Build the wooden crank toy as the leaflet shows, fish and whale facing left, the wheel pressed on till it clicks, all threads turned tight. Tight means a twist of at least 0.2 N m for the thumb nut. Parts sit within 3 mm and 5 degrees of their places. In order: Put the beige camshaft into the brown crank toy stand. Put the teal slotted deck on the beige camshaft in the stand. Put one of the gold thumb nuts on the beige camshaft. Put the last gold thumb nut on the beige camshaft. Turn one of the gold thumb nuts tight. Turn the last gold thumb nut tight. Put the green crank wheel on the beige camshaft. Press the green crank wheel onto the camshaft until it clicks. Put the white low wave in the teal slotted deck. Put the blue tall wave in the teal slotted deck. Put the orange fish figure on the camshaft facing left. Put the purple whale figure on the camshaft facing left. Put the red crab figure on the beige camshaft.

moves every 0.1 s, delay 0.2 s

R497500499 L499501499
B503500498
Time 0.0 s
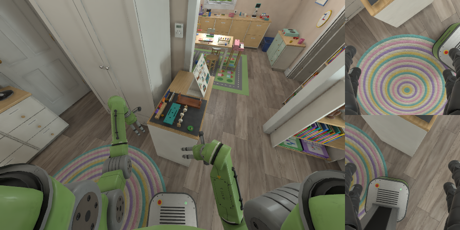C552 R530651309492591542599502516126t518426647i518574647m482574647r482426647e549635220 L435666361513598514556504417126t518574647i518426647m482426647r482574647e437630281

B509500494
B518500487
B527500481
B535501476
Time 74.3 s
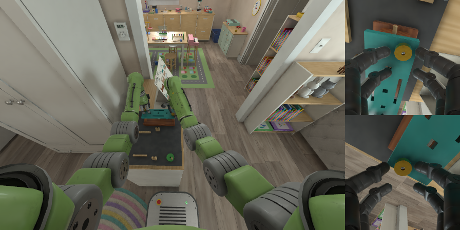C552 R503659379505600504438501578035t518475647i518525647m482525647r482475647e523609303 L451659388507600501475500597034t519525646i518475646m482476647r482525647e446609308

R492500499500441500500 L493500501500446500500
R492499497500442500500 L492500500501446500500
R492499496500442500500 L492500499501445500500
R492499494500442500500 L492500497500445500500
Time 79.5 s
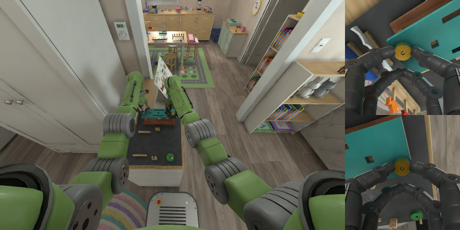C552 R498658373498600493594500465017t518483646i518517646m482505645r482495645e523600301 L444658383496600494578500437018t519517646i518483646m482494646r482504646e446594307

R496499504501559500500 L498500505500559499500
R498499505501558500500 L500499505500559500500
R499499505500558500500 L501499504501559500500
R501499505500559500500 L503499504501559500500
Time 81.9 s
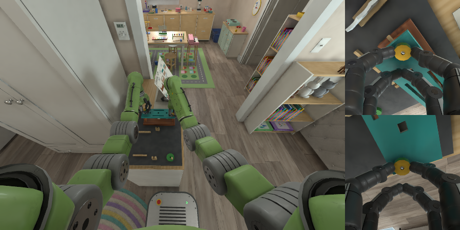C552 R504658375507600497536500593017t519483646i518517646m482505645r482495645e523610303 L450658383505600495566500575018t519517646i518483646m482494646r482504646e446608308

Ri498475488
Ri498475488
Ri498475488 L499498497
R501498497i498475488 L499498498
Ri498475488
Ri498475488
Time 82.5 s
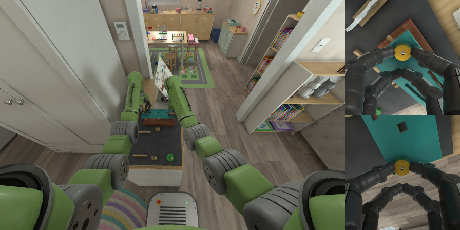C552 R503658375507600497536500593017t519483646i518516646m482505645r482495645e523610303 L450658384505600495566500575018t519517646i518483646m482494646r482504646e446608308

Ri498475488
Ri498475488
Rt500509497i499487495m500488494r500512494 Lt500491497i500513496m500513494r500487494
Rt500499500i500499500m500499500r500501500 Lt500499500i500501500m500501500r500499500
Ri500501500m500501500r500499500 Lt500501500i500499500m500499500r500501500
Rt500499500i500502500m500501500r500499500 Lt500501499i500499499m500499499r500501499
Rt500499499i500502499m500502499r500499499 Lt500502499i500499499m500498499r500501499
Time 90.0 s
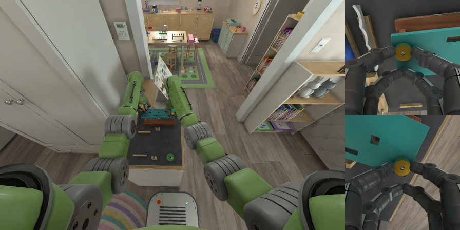C552 R500658373502600493596500527019t519483646i518517645m482505645r482495645e523605302 L446658383499600493597500475017t519517646i518484646m482496646r482506646e446597307

R492499499500555500500 L494499503500558499500
R493498500501555499500 L495499504500558499500
R494498502501555499500 L497499504501558500500
R495499503500555500500 L498499504501558500500
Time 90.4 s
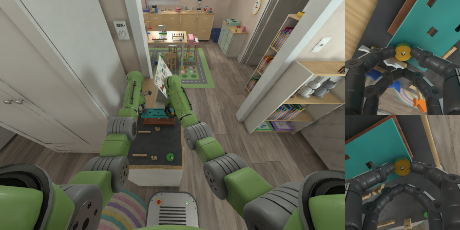C552 R497657373496600494586500448019t519483646i518517645m482505645r482495645e523607302 L443657385494600496545499410017t519517646i518484646m482496646r482506646e446601308

R497499504500555500500 L500499504500557500500
R498499504500555500500 L502499504500557500500
R500498504501555499500 L503499503501558499500
R501498504501555499500 L504499502501558499500
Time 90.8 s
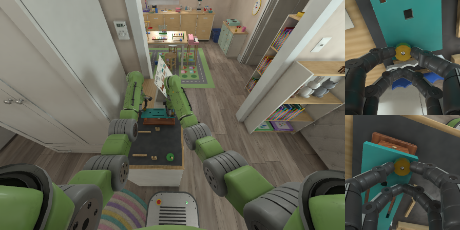C552 R495657376493600498521500402019t519483646i518517645m482505645r482495645e523608303 L443657389493600502461499408017t519517646i518484646m482496646r482506646e446604308

R503499504500555500500 L505499501500558500500
R504499504500556500500 L506499499500558500500
R506499503500556499500 L507499498500558500500
R507498501500555499500 L507499496500557500500
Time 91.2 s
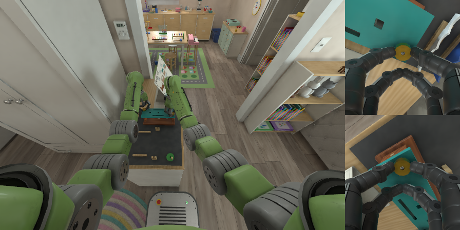C552 R496657379494600504442500418019t519483646i518517646m482505645r482495645e523610303 L446657391498600506405500470017t519517646i518484646m482496646r482506646e446606308

R507498499500554500500 L506498494500557500500
R508498498500555499500 L506498492500558499500
R508499497500555499500 L505499491500558499500
R507498495500555499500 L504499490500558500500
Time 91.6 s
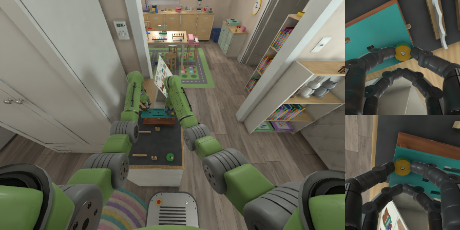C552 R499657381499600507401500488019t519483646i518518646m482505645r482495645e523610303 L449657390504600506415500553017t519517646i518484646m482496646r482506646e446608308

R507498493500555500500 L502498489500558500500
R506498492500554500500 L501498488500557500500
R505498491500555499500 L499498488500557500500
R504498490500555499500 L498498488500556499500
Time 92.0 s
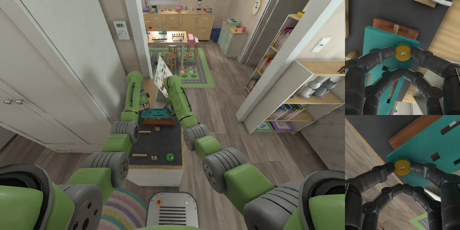C552 R502657380504600505424500565019t519483646i518518646m482505645r482495645e523610303 L451657387507600501485500599017t519517646i518484646m482496646r482506646e446608308

R502498489500554500500 L497498490500547499500
R501498488500553500500 L497499492500535500500
R500498490500545500500 L498499494500519500500
R500498492500533500500 L499498495
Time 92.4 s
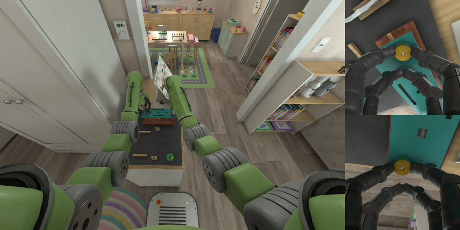C552 R504657377507600500495500600019t519483646i518518646m482505645r482495645e523611303 L450657384506600496557500582017t519517646i518484646m482496646r482506646e446609308

R500498494500518500500
hold
hold
hold
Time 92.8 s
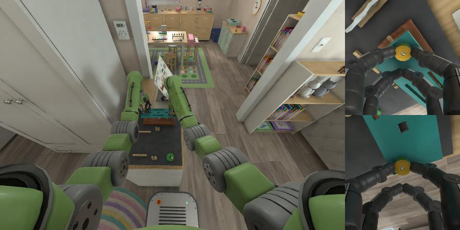C552 R503657375506600497536500593019t519483646i518518646m482505645r482495645e523611303 L450657384506600495566500575017t519517646i518484646m482496646r482506646e446609308

hold
L499497496
hold
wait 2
Rt500509497i500487495m500488494r500512494 Lt500491497i500513495m500514493r500486493
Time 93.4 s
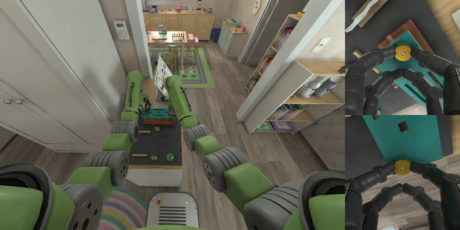C552 R503657375506600497535500594019t519483646i518518646m482505645r482495645e523611303 L450657384506600495565500576017t519517646i518484646m482495646r482506646e446609308

Rt499500500i500499500m500499500r500501500 Lt501500500i500501500m500501500r500499500
Rt500499500i500501500m500501500r500499500 Lt500501500i500499500m500499500r500501500
Rt500499500i500501500m500501500r500499500 Lt500501500i500499500m500499500r500501500
Rt500499499i500502499m500502499r500498499 Lt499502499i500498499m500499499r500502499
Rt500498500i500502500m500502500r500498500 Lt500502499i500498499m500498499r500502499
R500499496t500492500i500508500m500513501r500487501 Lt500509500i500492500m500488500r500512500
R500499496500498499500m500516501r500484501 L500500496500498500500t500508501i500492501m500482500r500516500
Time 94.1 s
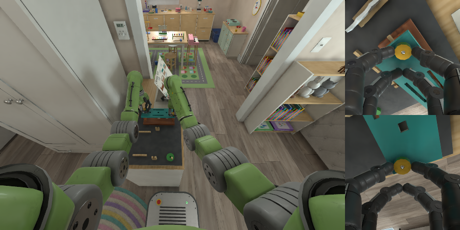C552 R503657375506600498535500593024t519481646i518520646m482507645r482492645e523611303 L450657384506600495566500576022t519520646i518481646m482493647r482508647e446609309

R500499498500487499500t500496501i500505501m500514501 L501500497500487500500t499505501i500495501
R501500501500473500500t500501500i500500501 L502500499500473500500t499499500i500499500
R501499503500459500500i500498500r500496500 L502500502500458500500t500497500i500501500
R500499504500448500500t500501500i500498500e503493505 L501500504500447500500e503494507
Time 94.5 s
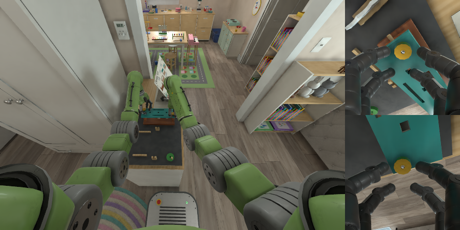C552 R503657375507600498528500596038t518473646i518527646m482521646r482479646e522610303 L451657384506600496559500581037t519528646i518474647m482479647r482521646e446609309

R497499504500444500500m500501500 L499499504500442500500
R496499504500443500500 L498499505500441499500
R495499503500443500500 L496500504500442500500
R494500502500443500500 L495500503500442500500
